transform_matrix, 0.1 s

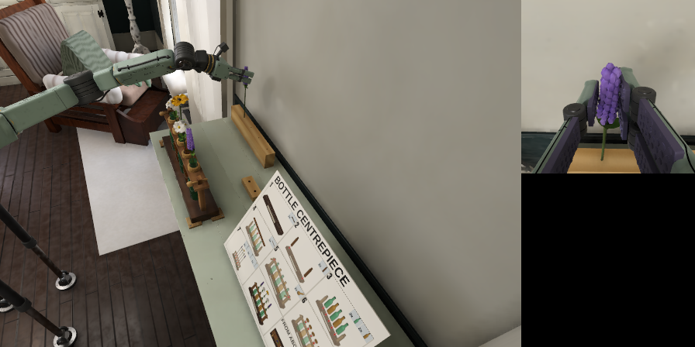R 1085 102 260, 91 -1 -40, 1 -100 5, 18. Base. Camera 663 -871 781, 34 63 -70, 91 -41 6
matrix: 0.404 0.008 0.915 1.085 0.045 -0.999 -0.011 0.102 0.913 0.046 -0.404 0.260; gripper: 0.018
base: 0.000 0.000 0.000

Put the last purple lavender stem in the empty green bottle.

matrix: 0.408 0.008 0.913 1.085 0.034 -0.999 -0.007 0.102 0.913 0.034 -0.408 0.270; gripper: 0.008
